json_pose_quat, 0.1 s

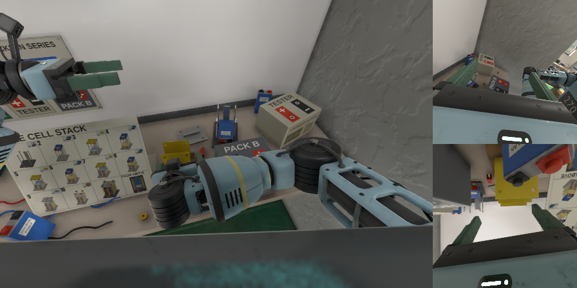R 421 94 180, 85 5 -53, -16 97 -16, 110. L 455 192 455, 32 -94 -7, -92 -33 23, 110. Base. Camera 97 -3 634, 66 -2 -75, -4 -100 0
{"right": {"position": [0.421, 0.094, 0.180], "rotation": [0.483, -0.110, 0.868, -0.030], "gripper": 0.110}, "left": {"position": [0.455, 0.192, 0.455], "rotation": [0.459, 0.639, -0.354, 0.505], "gripper": 0.110}, "base": [0.000, 0.000, 0.000]}

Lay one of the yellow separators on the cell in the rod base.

{"right": {"position": [0.412, 0.112, 0.171], "rotation": [0.502, -0.055, 0.863, 0.006]}}
